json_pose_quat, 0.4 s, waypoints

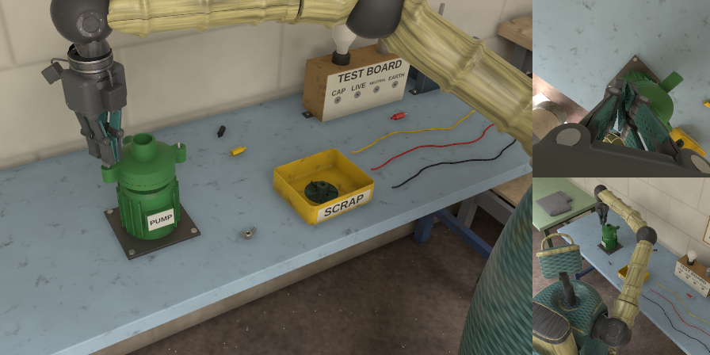R 769 280 975, 0 0 -100, 8 -100 0, 3. Camera 108 717 1519, 47 -63 -62, -78 -63 5
{"arm": {"position": [0.769, 0.280, 0.975], "rotation": [0.000, -0.999, -0.041, -0.002], "gripper": 0.003}}

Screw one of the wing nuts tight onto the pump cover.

{"arm": {"position": [0.767, 0.280, 0.973], "rotation": [0.001, -0.925, 0.381, -0.002], "gripper": 0.000}}
